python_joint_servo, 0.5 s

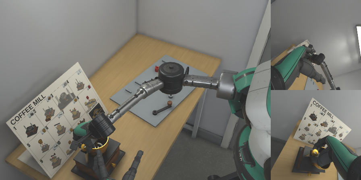R joints 94 21 -86 72 50 -94 94, 642 -116 191, 1 2 -100, 72 -69 0, 21, tips 14 29 124, 23 64 125, 6 65 125, -10 42 56, -22 42 51. L joints 27 23 -5 121 79 -50 71, 498 56 397, -4 -98 17, -99 6 11, 96, tips 15 12 123, 21 -106 124, 4 -106 125, -13 -107 122, -28 -104 102. Torso joints 251. Base. Camera 448 534 1096, 1 -73 -69, -100 -1 0
right.servo_j([1.635, 0.358, -1.499, 1.261, 0.865, -1.640, 1.634])
right.gripper.move(0.021)
right.move_thumb(0.014, 0.029, 0.124)
right.move_index(0.023, 0.064, 0.125)
right.move_middle(0.006, 0.065, 0.125)
right.move_ring(-0.010, 0.042, 0.056)
right.move_little(-0.022, 0.042, 0.051)
left.servo_j([0.469, 0.396, -0.091, 2.104, 1.383, -0.879, 1.239])
left.gripper.move(0.096)
left.move_thumb(0.015, 0.012, 0.123)
left.move_index(0.021, -0.106, 0.124)
left.move_middle(0.004, -0.106, 0.125)
left.move_ring(-0.013, -0.107, 0.122)
left.move_little(-0.028, -0.104, 0.102)
torso.move(0.251)
base.move(0.000, 0.000, 0.000)

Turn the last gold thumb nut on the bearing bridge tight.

right.servo_j([1.640, 0.357, -1.502, 1.261, 0.865, -1.639, 1.605])
right.gripper.move(0.025)
right.move_thumb(0.014, 0.026, 0.124)
right.move_index(0.024, 0.067, 0.125)
right.move_middle(0.007, 0.067, 0.125)
right.move_ring(-0.010, 0.041, 0.056)
right.move_little(-0.021, 0.041, 0.051)
left.servo_j([0.473, 0.397, -0.091, 2.106, 1.380, -0.881, 1.244])
torso.move(0.250)
